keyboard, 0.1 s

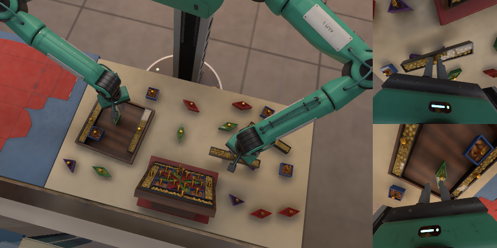R -225 1059 441, 0 100 0, -93 0 -38, 24. L 247 1029 237, 1 100 -1, -72 1 70, 11. Base. Camera 1139, 5 94 33, 100 -5 0

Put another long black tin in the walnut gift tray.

R> d6 r1 w5 e1 L> a20 w13 x11
